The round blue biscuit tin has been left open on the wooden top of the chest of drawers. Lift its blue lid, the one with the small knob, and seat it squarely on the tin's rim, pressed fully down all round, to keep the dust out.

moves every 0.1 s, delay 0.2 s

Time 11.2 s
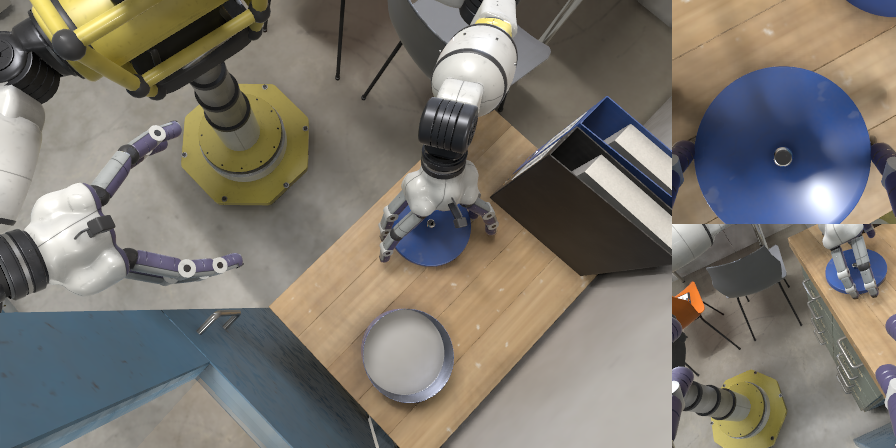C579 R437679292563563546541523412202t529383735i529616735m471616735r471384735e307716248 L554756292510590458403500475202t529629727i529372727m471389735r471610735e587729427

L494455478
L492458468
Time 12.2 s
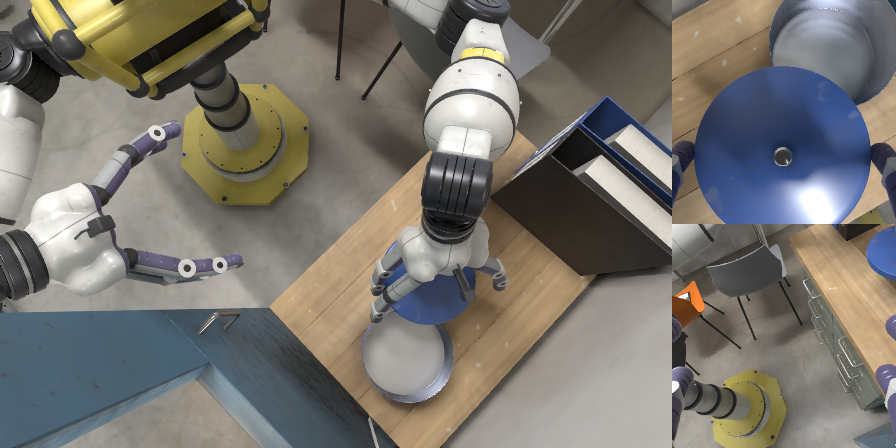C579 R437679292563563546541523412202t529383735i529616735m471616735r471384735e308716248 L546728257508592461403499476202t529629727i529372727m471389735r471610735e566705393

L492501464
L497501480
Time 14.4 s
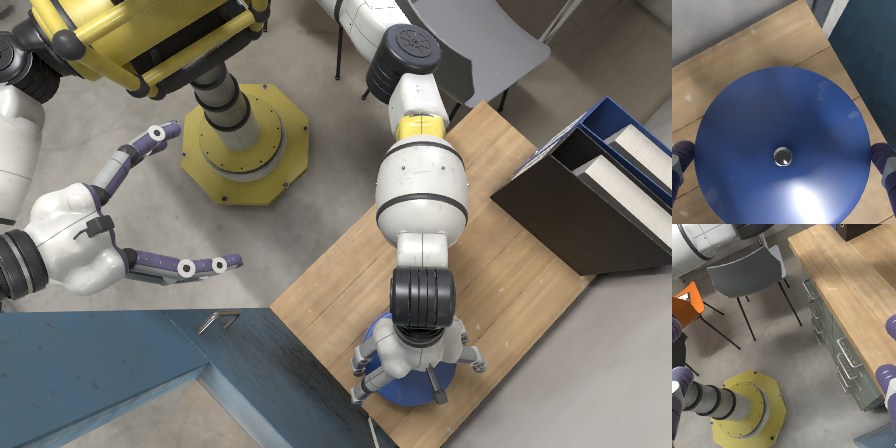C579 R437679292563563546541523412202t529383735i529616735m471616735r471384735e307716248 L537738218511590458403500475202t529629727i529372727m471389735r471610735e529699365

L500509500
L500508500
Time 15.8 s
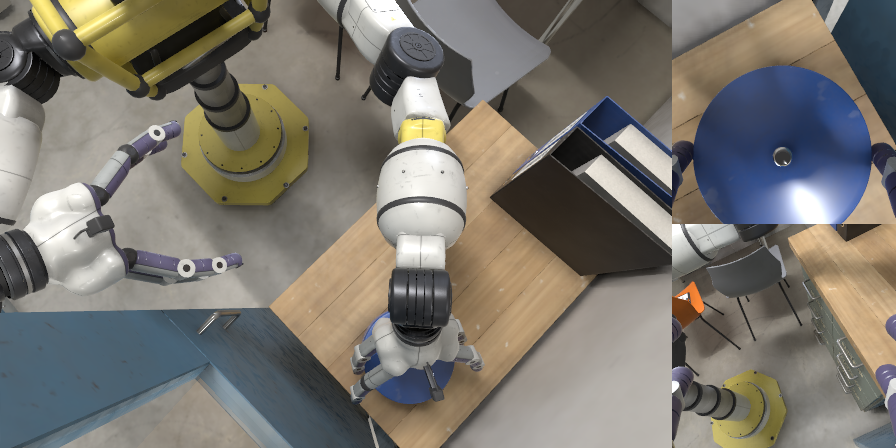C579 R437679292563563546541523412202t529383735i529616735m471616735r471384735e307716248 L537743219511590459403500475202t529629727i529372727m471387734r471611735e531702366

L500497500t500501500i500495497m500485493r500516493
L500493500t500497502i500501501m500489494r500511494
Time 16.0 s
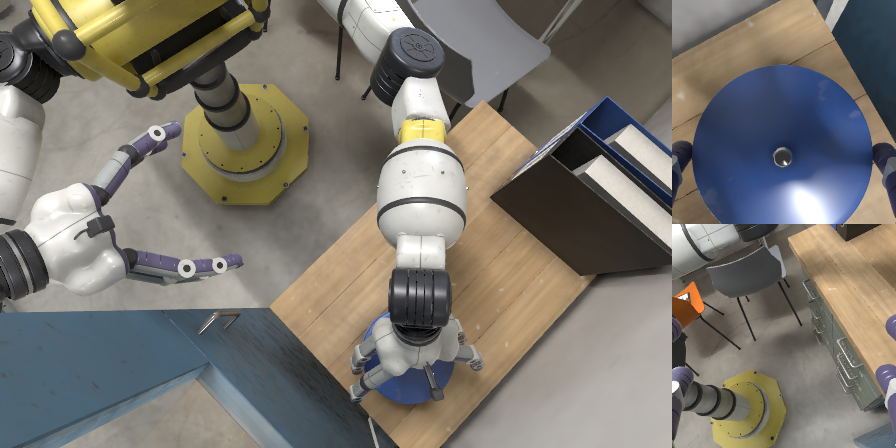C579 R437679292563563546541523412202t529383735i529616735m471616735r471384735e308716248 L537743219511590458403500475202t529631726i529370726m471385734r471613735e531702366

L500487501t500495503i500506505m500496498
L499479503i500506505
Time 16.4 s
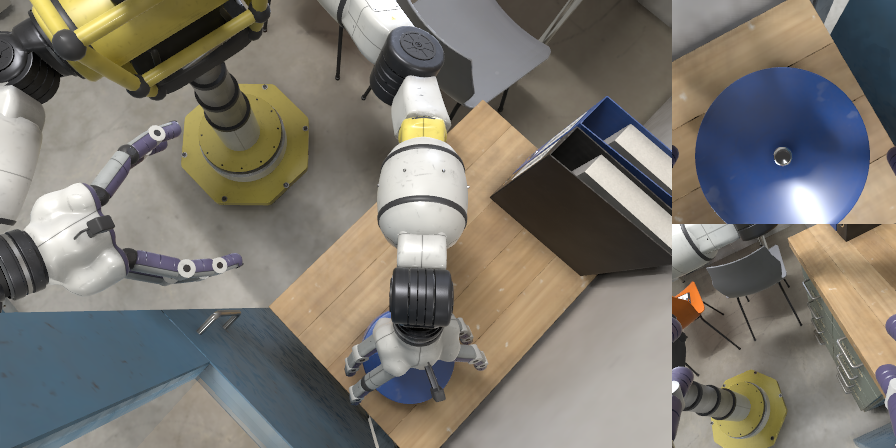C579 R437679292563563546541523412202t529383735i529616735m471616735r471384735e307716248 L537740219510590458403500475202t529630726i529368724m471371728r471628728e531701366

L496462519
L494464527e518490511
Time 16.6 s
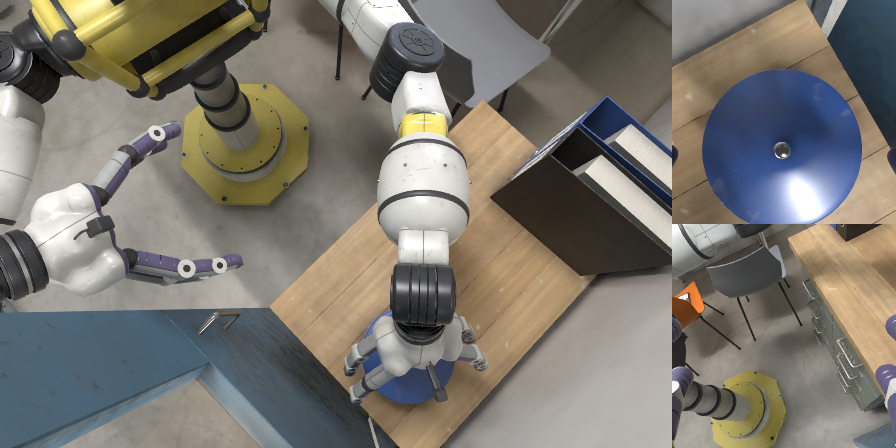C579 R437679292563563546541523412202t529383735i529616735m471616735r471384735e307716248 L536735220511590458403500475202t529629727i529371727m471371728r471628728e531698366

L492468532
L491474536
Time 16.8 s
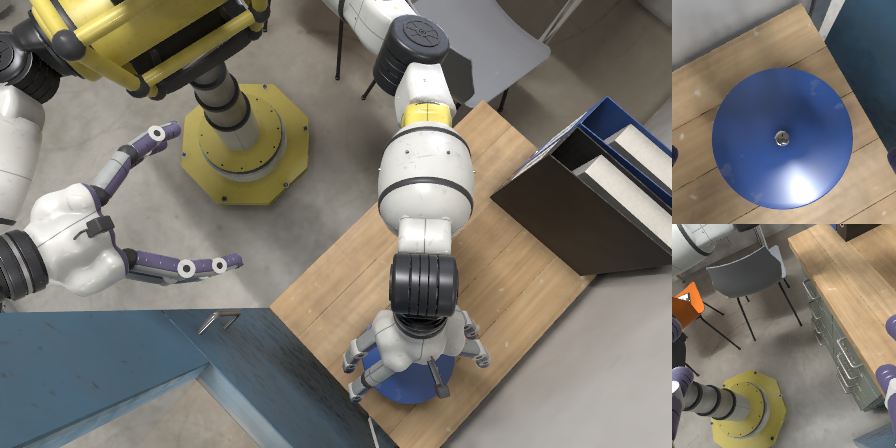C579 R437679292563562546541523412202t529383735i529616735m471616735r471384735e307716248 L535725225511590458403500475202t529629727i529371727m471371728r471628728e536694370

L491480538
L491485536
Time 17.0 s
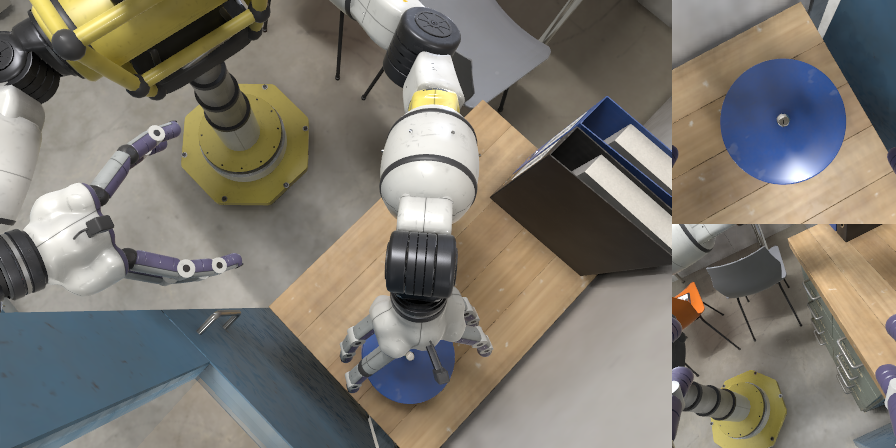C579 R437679292563562546541523412202t529383735i529616735m471616735r471384735e307716248 L534720230512590457403500475202t529629727i529371727m471371728r471628728e539694372

L493490529503501502500
L496496516
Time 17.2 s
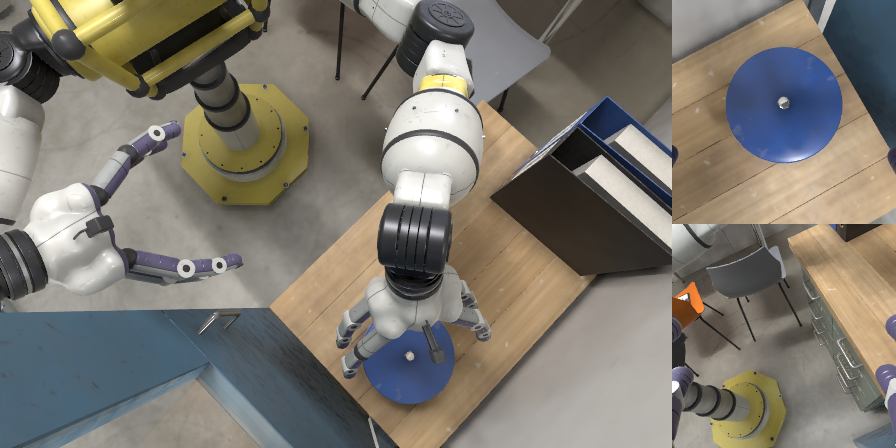C579 R437679292564562546541523412202t529383735i529616735m471616735r471384735e307716248 L532715237512589456403501474202t529629727i529371727m471371728r471628728e545694376

hold
hold
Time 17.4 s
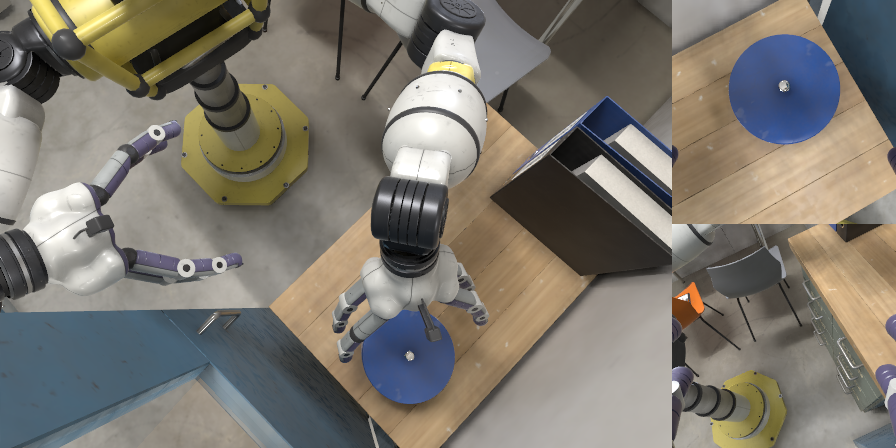C579 R437679292563562546541523412202t529383735i529616735m471616735r471384735e307716248 L530713244512589456403501475202t529629727i529371727m471371728r471628728e550694380

hold
hold
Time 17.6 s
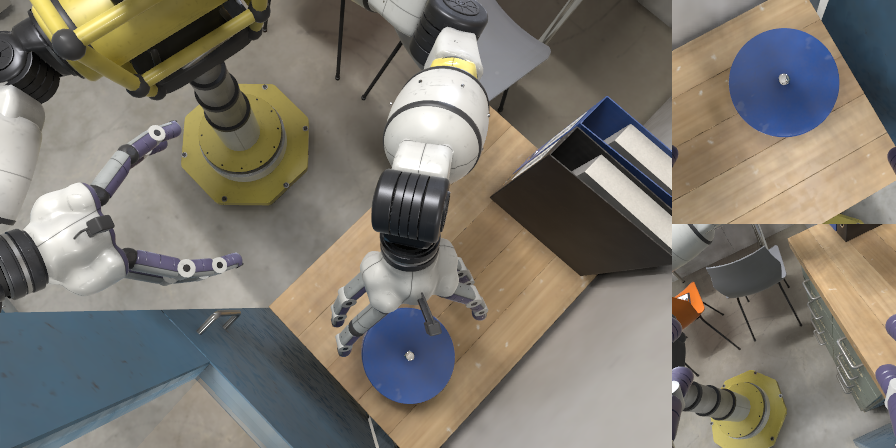C579 R437679292563563546541523412202t529383735i529616735m471616735r471384735e307716248 L530712245511590458403500475202t529629727i529371727m471371728r471628728e550693380

hold
hold
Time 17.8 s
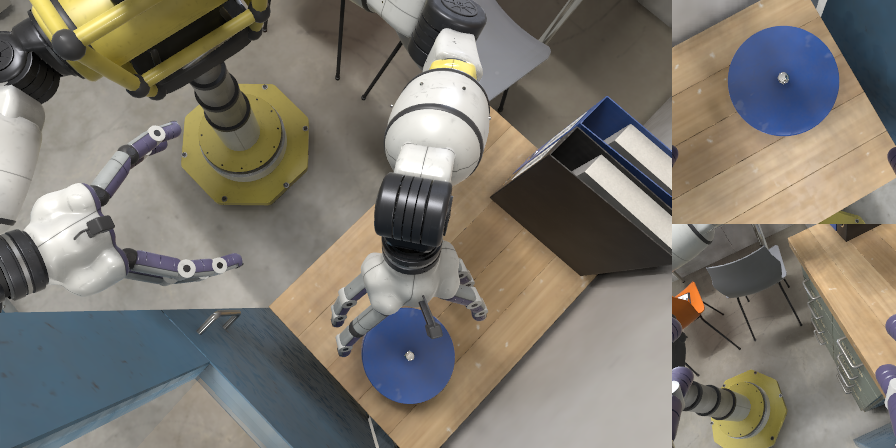C579 R437679292563563546541523412202t529383735i529616735m471616735r471384735e307716248 L530713245510590458403500475202t529629727i529371727m471371728r471628728e549693380

hold
hold
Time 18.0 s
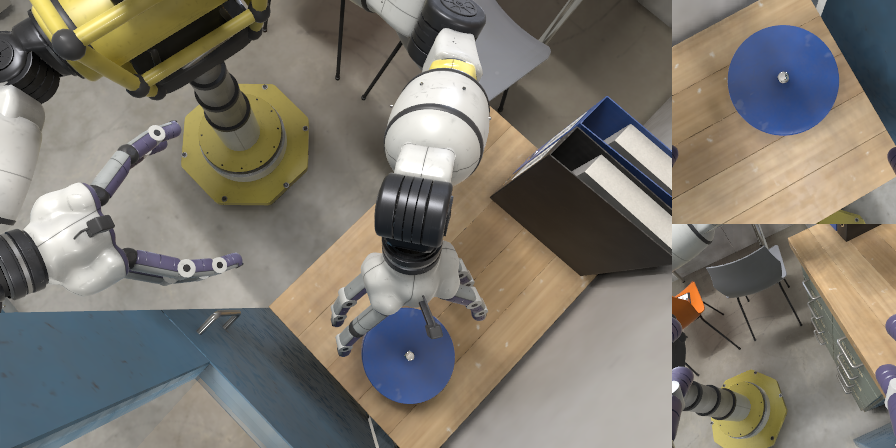C579 R437679292563563546541523412202t529383735i529616735m471616735r471384735e307716248 L530713245510590459403500475202t529629727i529371727m471371728r471628728e549693380

hold
hold
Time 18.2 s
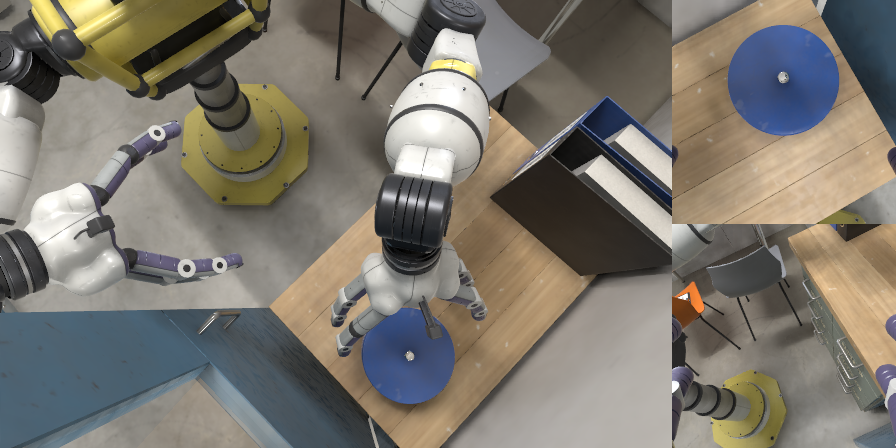C579 R437679292563563546541523412202t529383735i529616735m471616735r471384735e307716248 L530713245510590459403500475202t529629727i529371727m471371728r471628728e549693380

hold
hold
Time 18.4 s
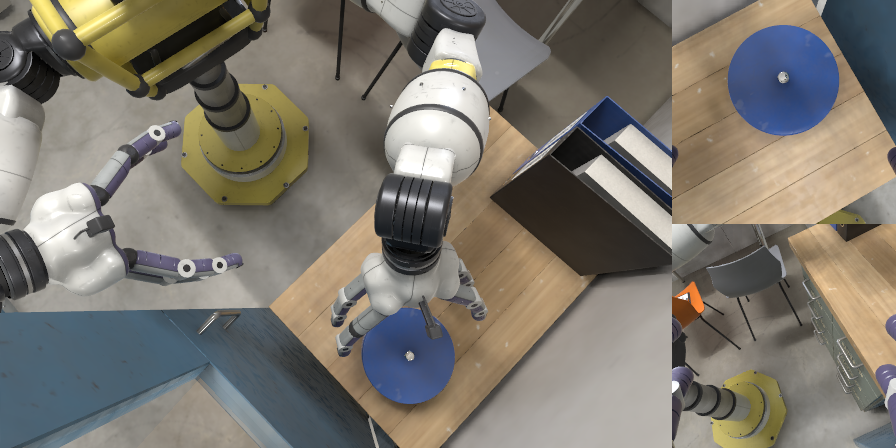C579 R437679292563563546541523412202t529383735i529616735m471616735r471384735e307716248 L530713245510590459403500475202t529629727i529371727m471371728r471628728e549693380

hold
hold
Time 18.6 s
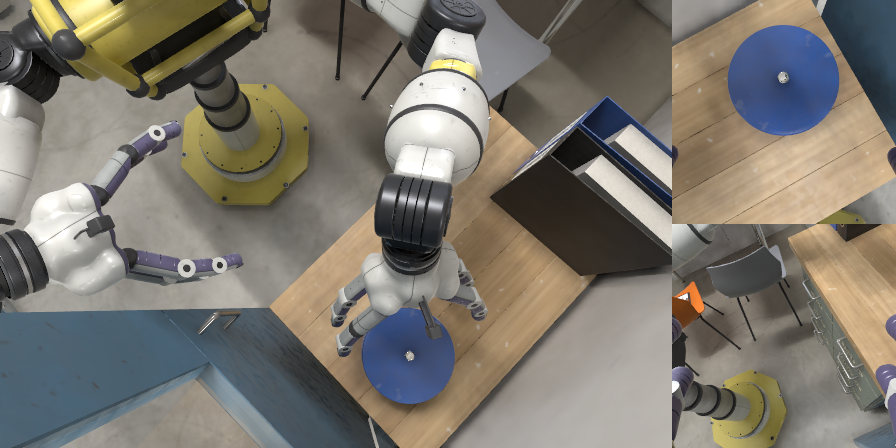C579 R437679292563563546541523412202t529383735i529616735m471616735r471384735e307716248 L530713245510590459403500475202t529629727i529371727m471371728r471628728e549693380

done
